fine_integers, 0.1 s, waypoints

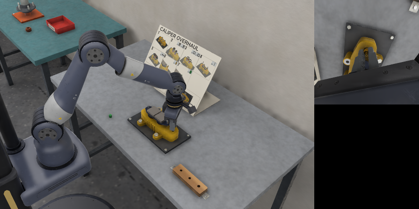R 495 -222 80, 0 1 -100, -86 -51 0, 12. Base. Camera -194 -954 1043, 49 59 -64, 77 -63 0
49469,-22235,7991,-27214,15525,80,1174,0,0,0

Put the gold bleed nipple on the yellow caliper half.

49510,-22244,7333,-27143,15648,56,0,49,48,-3
